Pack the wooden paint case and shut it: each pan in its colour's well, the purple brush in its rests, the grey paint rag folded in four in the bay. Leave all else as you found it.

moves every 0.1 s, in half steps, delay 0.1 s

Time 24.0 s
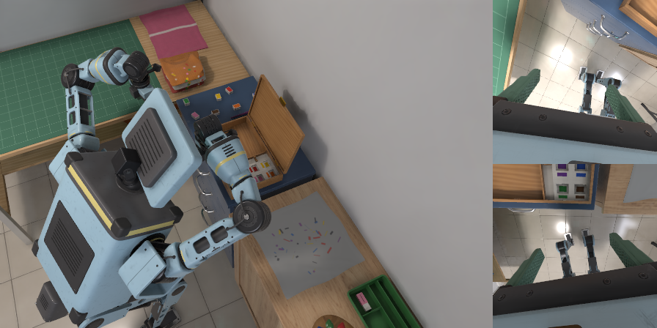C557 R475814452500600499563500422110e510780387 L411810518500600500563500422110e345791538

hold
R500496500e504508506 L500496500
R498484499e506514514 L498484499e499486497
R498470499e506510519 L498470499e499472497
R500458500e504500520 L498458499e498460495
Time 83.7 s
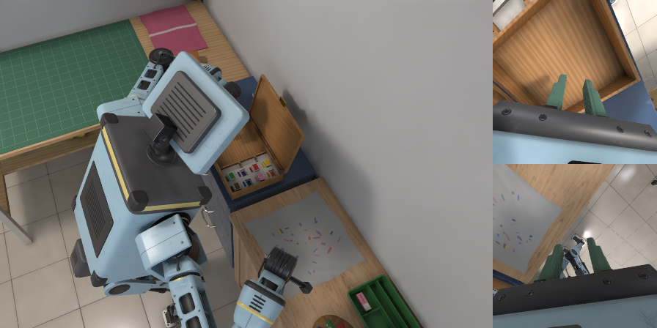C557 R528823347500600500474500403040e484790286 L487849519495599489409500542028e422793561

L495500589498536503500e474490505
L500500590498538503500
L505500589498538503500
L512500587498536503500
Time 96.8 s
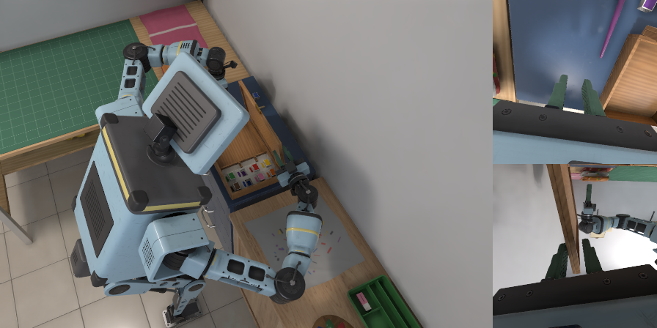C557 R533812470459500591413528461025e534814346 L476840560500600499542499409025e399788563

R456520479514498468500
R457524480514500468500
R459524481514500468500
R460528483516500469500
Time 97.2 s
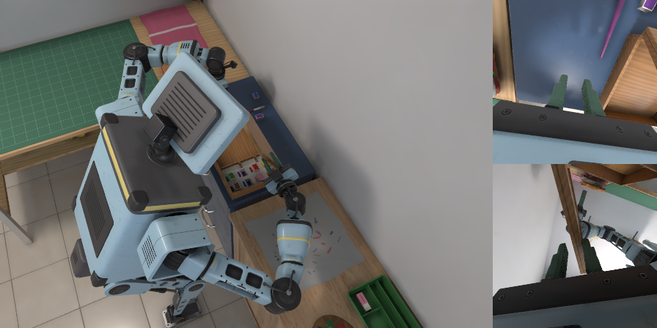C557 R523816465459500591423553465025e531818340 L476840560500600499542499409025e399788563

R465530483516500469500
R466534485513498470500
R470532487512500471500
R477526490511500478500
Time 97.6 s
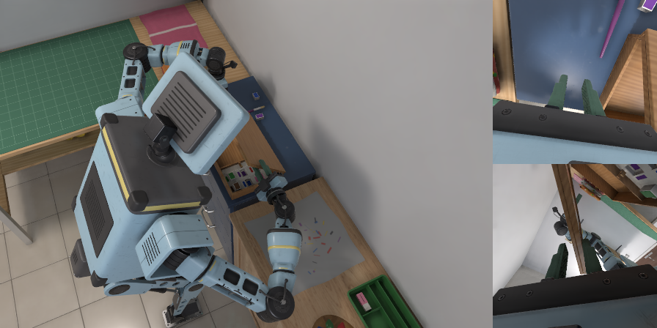C557 R515823462458500591439574472025e526825335 L476840560500600499542499409025e399788563

R488518493508500486500
R494508498
R498502499
R500500500
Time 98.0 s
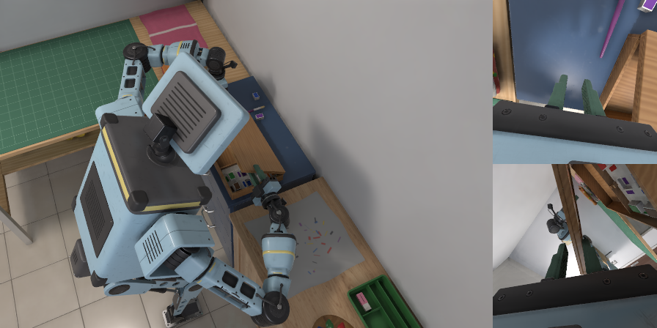C557 R511827460459500591448582477025e523829334 L476840560500600500542499409025e399788563

hold
L503500502500500500524
L522500511501500498500e512492501
L540500523502502494500
L563498535504504491500
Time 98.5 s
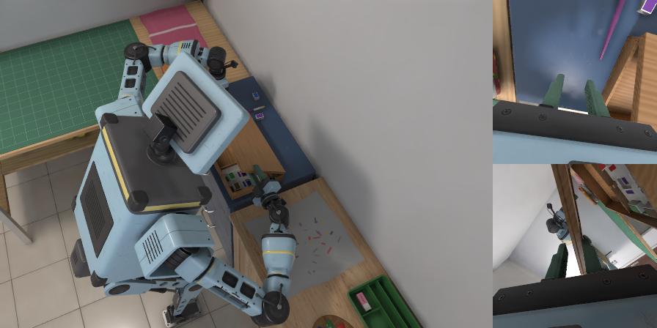C557 R511827460459500591448582476026e523829334 L478840561501600500542499409042e400787563

L579500545507504488500
L587500548507504488500
L588500549505504486500
L587504548505504486500e567498491
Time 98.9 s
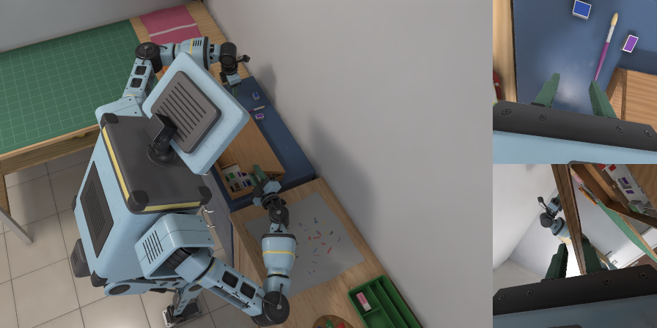C557 R511827460459500591447582476025e523829334 L495840570509600503539500408049e412787563

L579510545507502488500
L562520534506502489500
L545534524503502492500
L529546515
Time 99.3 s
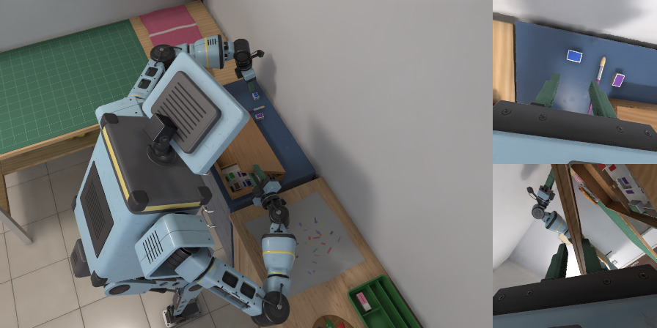C557 R511827460459500591447582476025e523829334 L512842579518598506537499407049e426788560

L517552508
L511550506
L508540503
L503524502
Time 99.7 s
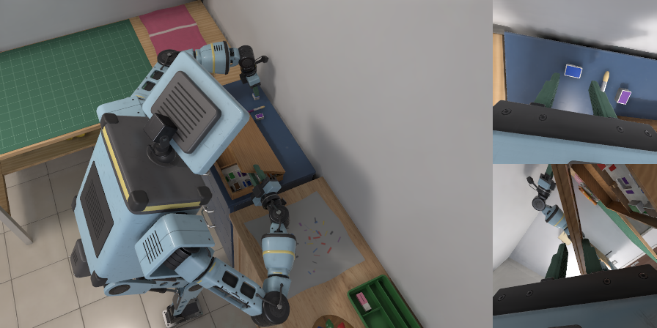C557 R511827460459500591447582476025e523829334 L516853581519598507537499407049e431793559

hold
hold
hold
L506510505500500500497
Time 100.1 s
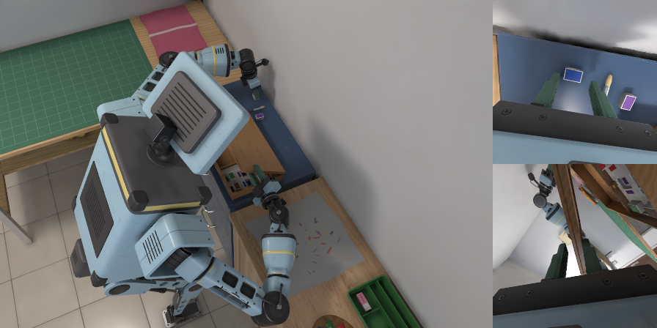C557 R511827460459500591447582476025e523829334 L517856582519598507537499407049e431795558

L512522511500500500497
L511526508
L506522505
hold
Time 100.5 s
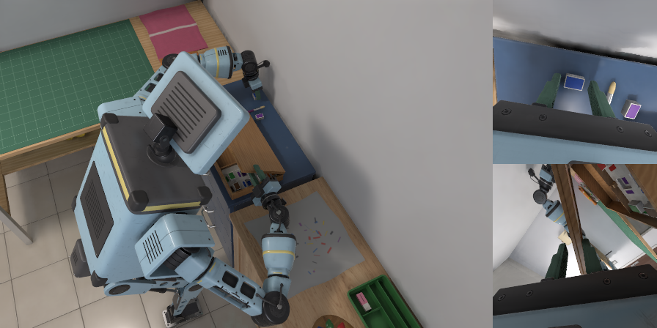C557 R511827460459500591447582476025e523829334 L519860583519598507537499407046e434797557

L500504500
hold
L500500500
L500500500500500500460
L500500500500500500460
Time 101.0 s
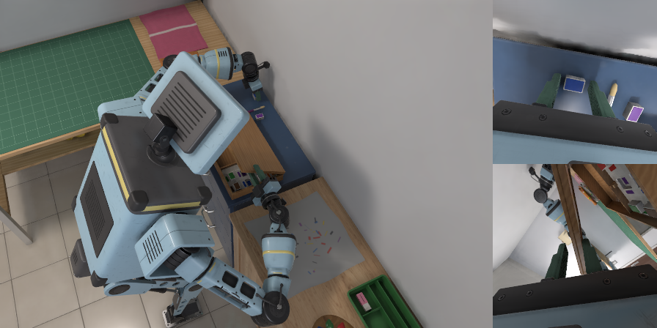C557 R511827460459500591447582476025e523829334 L519862583519598507537499407046e435797557

L500500500500500500460
L500500500500500500468
L500496500
L496474499e492482504
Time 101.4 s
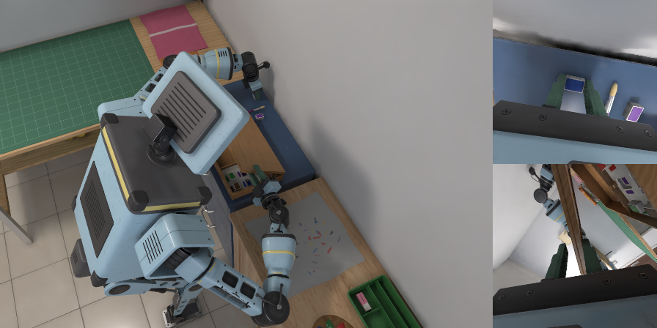C557 R511827460459500591447582476025e523829334 L519862583519598507537499407030e435797557

L491450496e484470508
L485426494
L480412493500502500500
L473422489500508500500
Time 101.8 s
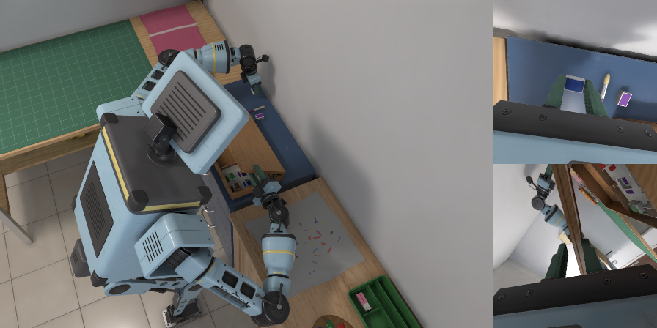C557 R511827460459500591447582476025e523829334 L517849582520598507536499407030e431792558

L462446484499516502500
L453470482499526502500
L446488482500534500500
L443498479500536500500
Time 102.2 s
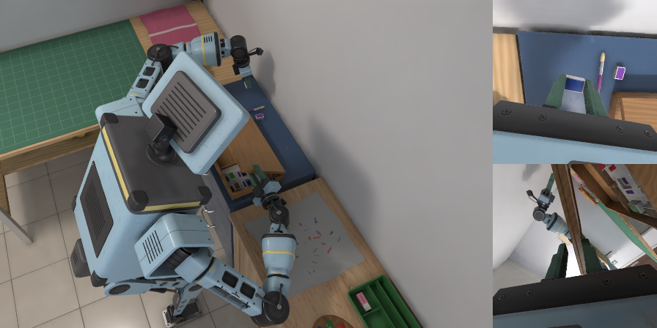C557 R511827460459500591447582476025e523829334 L507838579520598504522500402030e422788561

L441500478499538502500e440496507
L441502478499538502500
L444504478500536500500
L452514481499532502500
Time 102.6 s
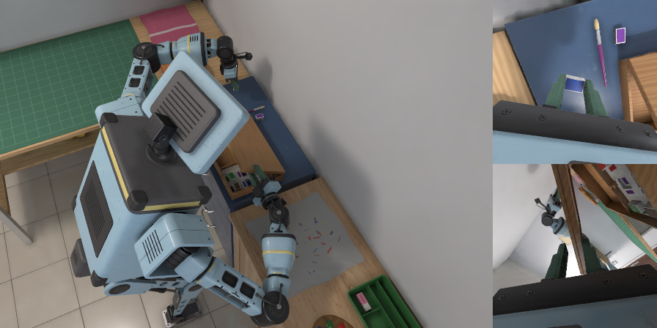C557 R511827460459500591447582476025e523828334 L494838574521598499493500400030e408788563

L465524486499526502500
L486542489500516500500
L502556494500506500500
L510560497
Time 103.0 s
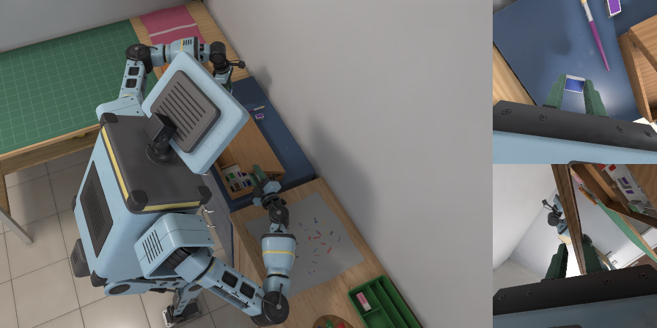C557 R511827460459500591447582476025e523829334 L488846571520598495477500403030e400789563

L512558497
L511552496
L508544499
L506532499
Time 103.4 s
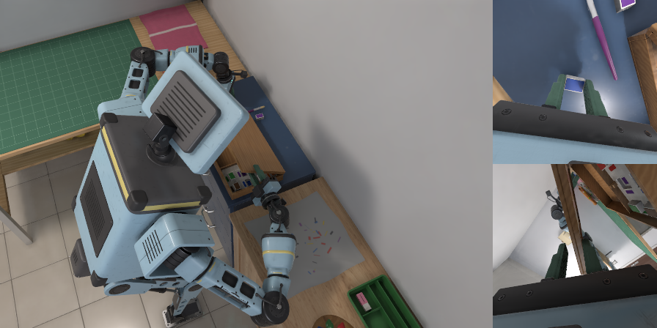C557 R511827460459500591447582476025e523829334 L491858571520598495477500403030e403793563

L501520498e504498501
L500508500
hold
hold
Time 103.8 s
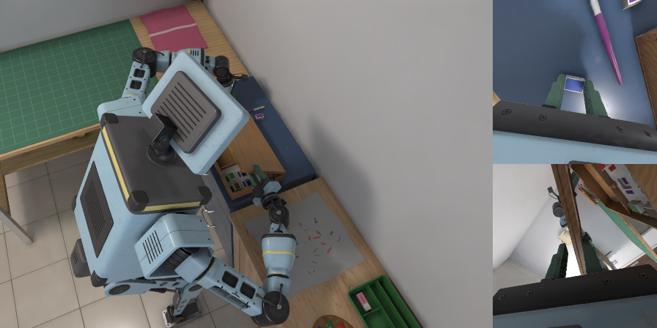C557 R511827460459500591447582476025e523829334 L491861570520598495477500403030e404794563

hold
L500502500500500500513
hold
L500500500
hold
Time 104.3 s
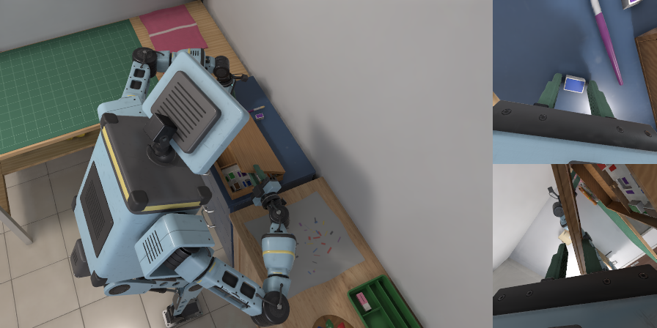C557 R511827460459500591447582476025e523829334 L491862570520598495477500403043e404794563

L497488500
L493468502
L489444504
L485426504
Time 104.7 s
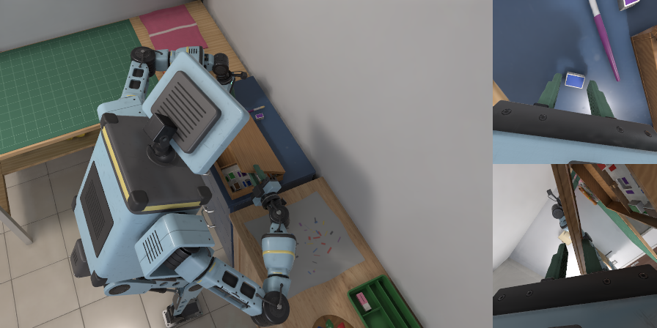C557 R511827460459500591447582476025e523829334 L490857571520598495477500403043e403793563

L490426500499498502500
L502440494500492503500
L524460485501486506500
L544476475501478508500
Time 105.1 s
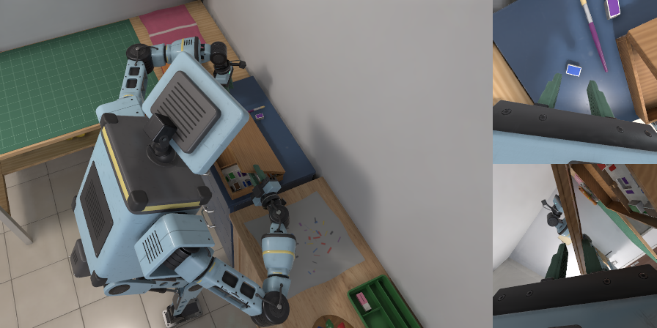C557 R511827460459500591447582476025e523829334 L489842570519598496481500402043e401789563

L559490469500472510500e572488497
L564496465500468510500
L566500462502468511500
L566502462500468513500
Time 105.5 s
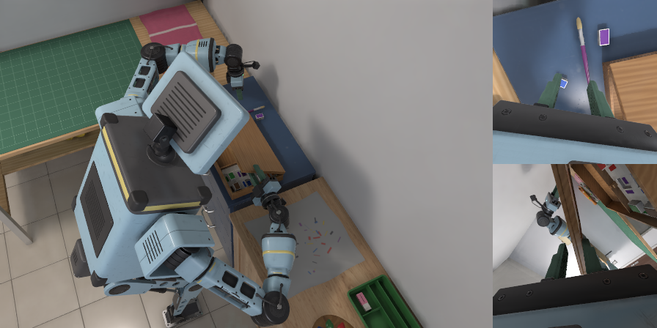C557 R511827460459500591447582476025e523829334 L502840563512599500503499400043e416787562

L566502462499468512500
L565506464497468510500
L557516468498472509500
L543528473498480506500
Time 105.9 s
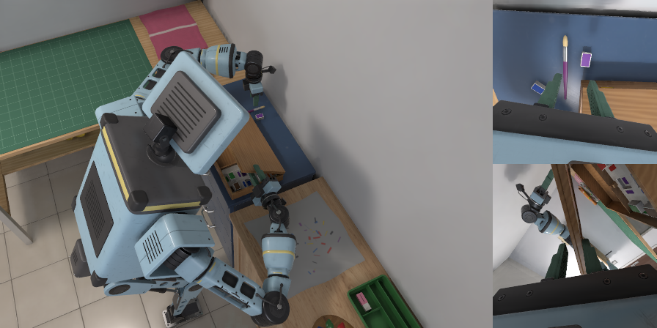C557 R511827460459500591447582476025e523829334 L517841555503600500527499404043e435787557

L528540483498488503500e533510483
L512550494
L503552500500498500500
L500548500
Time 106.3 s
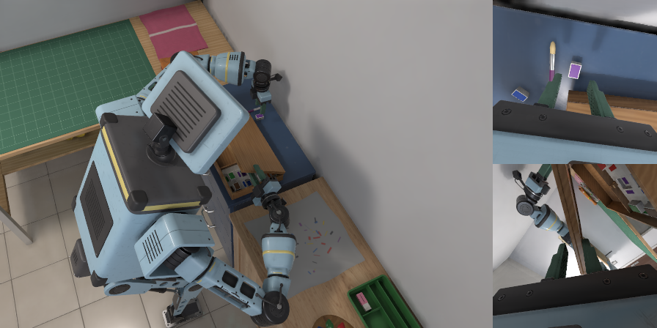C557 R511827460459500591447582476025e523829334 L522850552500600499534499406043e444790553

L500532500
L500514500
hold
hold
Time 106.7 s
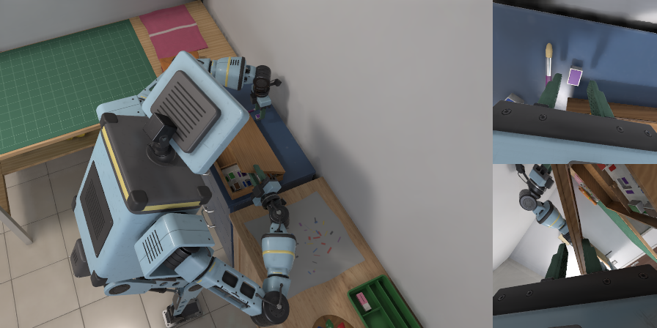C557 R511827460459500591447582476025e523829334 L522856552500600499535499406043e444793553

L500512500500500500494
L502526501
L503528502
L502522501
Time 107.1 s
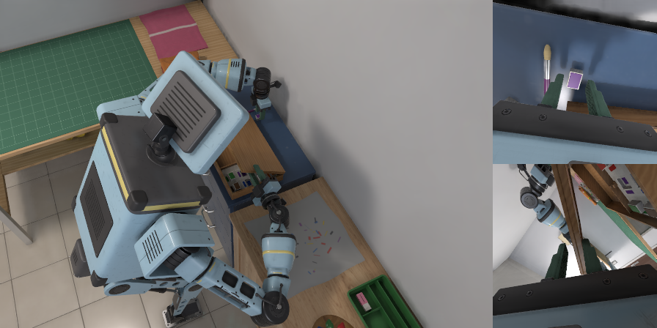C557 R511827460459500591447582476025e523829334 L522860552500600499535499406037e445795552

L500514500
hold
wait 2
L500498500500500500462
hold
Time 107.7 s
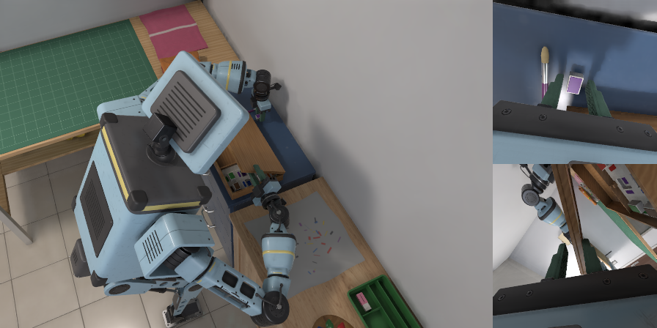C557 R511827460459500591447582476025e523829334 L522862552500600499535499406037e445796552

hold
hold
hold
hold
L502488501
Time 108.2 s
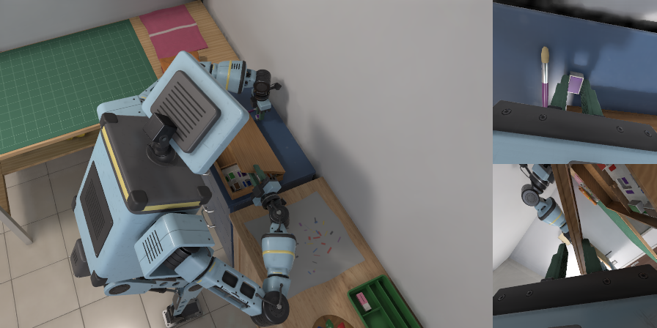C557 R511827460459500591447582476025e523829334 L522862552500600499535499406020e445796552

L502468501
L500442500e496468505
L498420499
L496418499500504500500
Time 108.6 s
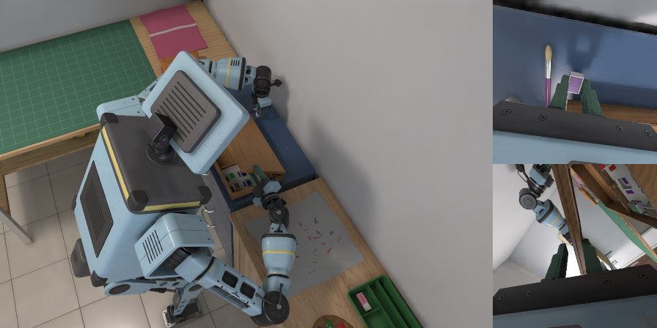C557 R511827460459500591447582476025e523829334 L522855552500600499535499406020e445793552

L492432501500508500500
L480454503500514500500
L466472505500524500500
L457488507499530502500
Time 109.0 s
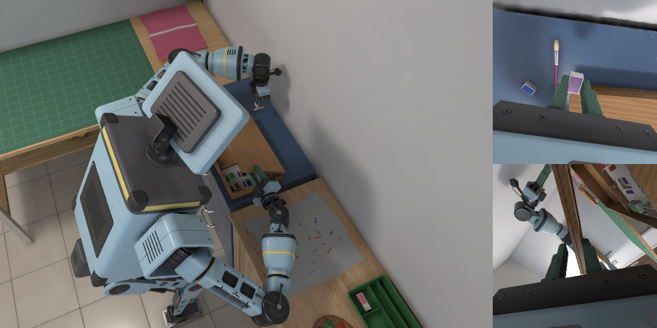C557 R511827460459500591447582476025e523829334 L520840552500600500529500404020e442786554

L453496509499532502500
L451500508500534500500
L451500508500536500500e452494517
L451500508500536500500
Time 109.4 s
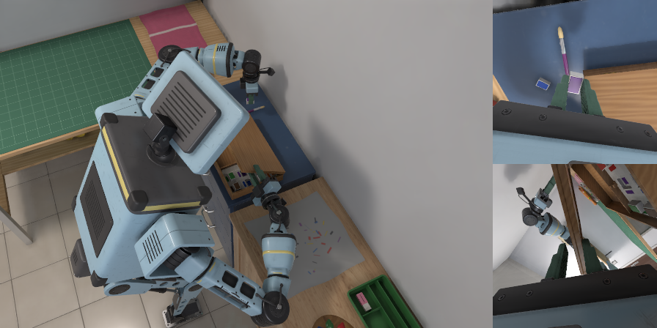C557 R511827460459500591447582476025e523829334 L510838554500600500504500400020e432786558

L452500507500534500500
L451502508500534503500
L453500509500534503500
L451500508500534500500
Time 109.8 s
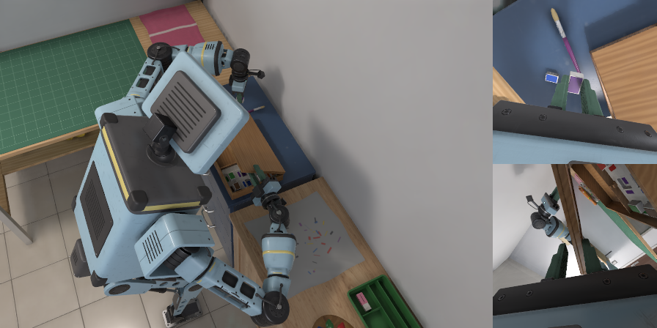C557 R511827460459500591447582476025e523829334 L499838556500600500477500403020e421786561

L451500508500534500500
L451500508499534502500
L451500508499536502500
L453500509500534500500
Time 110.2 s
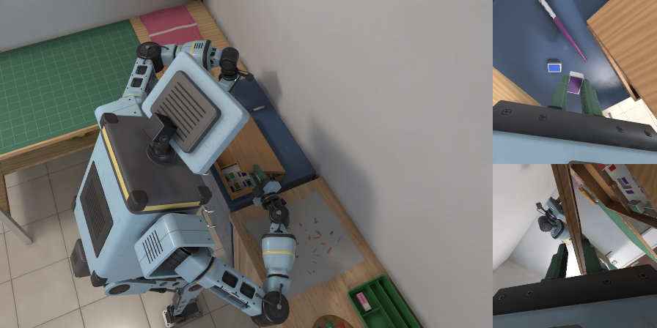C557 R511827460459500591447582476025e523829334 L488838558500600500452500412020e410787563

L456500509500530500500
L464504505500526500500
L475510504500518500500
L486510502499510502500
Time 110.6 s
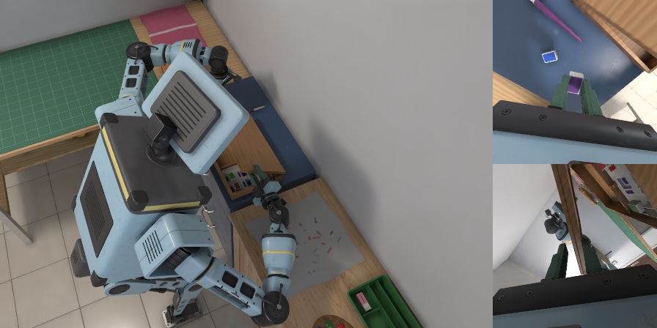C557 R511827460459500591447582476025e523829334 L478839560500600500433500426020e401787563

L494506501
hold
hold
hold
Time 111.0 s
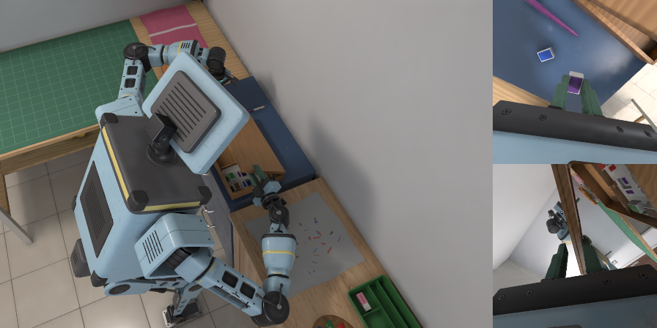C557 R511827460459500591447582476025e523829334 L476840560499600499430499429020e399788563

R508490503498500506500
R515482506494500515500
R524474511489500522500
R529468515487500528500
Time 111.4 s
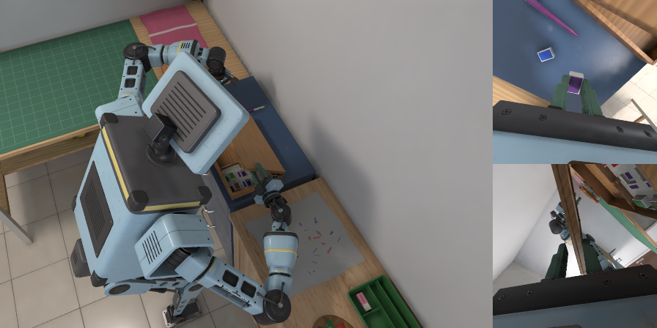C557 R513824461459500591441577473026e524827334 L476840560499600499430499429020e399788563

R535466517486500532500e527466518
R537468518486500532500e526466519 Le500494500
R540470517487500530500
R541474519486500532500
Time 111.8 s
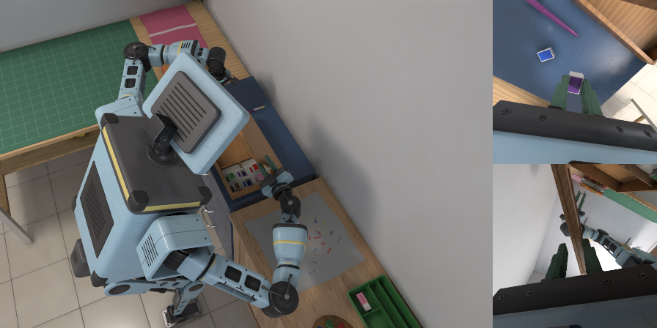C557 R521817465458500591426557466025e530820338 L476840560499600499430499429020e399787563

R541478519486500532500
R543480520486500532500
R544484521484500531500
R547488521484502531500
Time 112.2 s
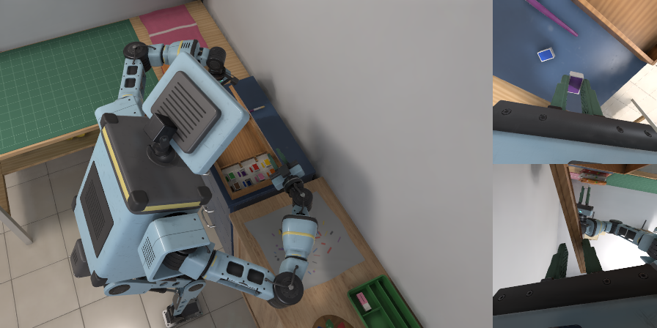C557 R531812469458500591414533460025e533815344 L476840560499600499430499429020e399787563

R547492521486502532500
R546496522487500530500
R546498522487500530500e512480534
R544500521486500532500
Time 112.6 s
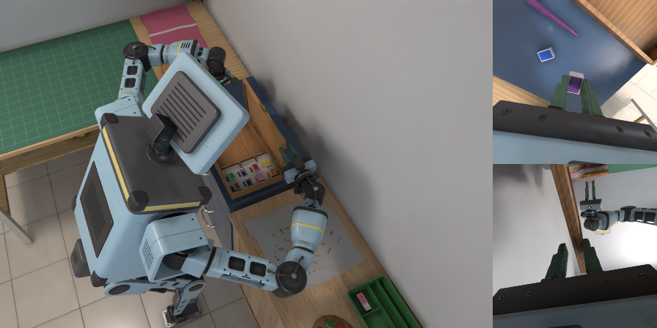C557 R541811474458500591409507458025e536812351 L476840560499600499430499429020e399787563

R546504519485500529500
R541508519487500528500
R529506515490502520500
R518504509493502512500
